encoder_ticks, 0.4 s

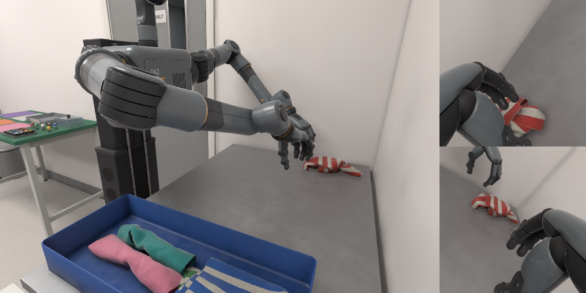R joints 73 47 -86 112 55 -26 28, 522 104 969, 9 22 -97, 36 90 24, 49, tips 16 14 124, 26 79 125, 6 80 125, -16 80 121. L joints 75 111 -122 110 -1 6 81, 479 454 917, 10 7 -99, -93 37 -7, 51, tips 16 -13 124, 27 -80 125, 6 -80 125, -16 -81 121. Torso joints 689. Base. Camera 658 -636 1260, -45 83 -32, 88 48 0
2881,2582,1070,3317,2674,1752,2371,49,16,14,124,26,79,125,6,80,125,-16,80,121,2907,3307,655,3294,2041,2117,2965,51,16,-13,124,27,-80,125,6,-80,125,-16,-81,121,689,0,0,2048

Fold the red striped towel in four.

2881,2581,1069,3316,2674,1752,2371,50,17,14,124,26,79,125,6,80,125,-15,80,121,3057,3222,482,3207,2122,2225,2759,53,16,-12,124,27,-81,125,6,-82,125,-16,-82,121,689,0,0,2048
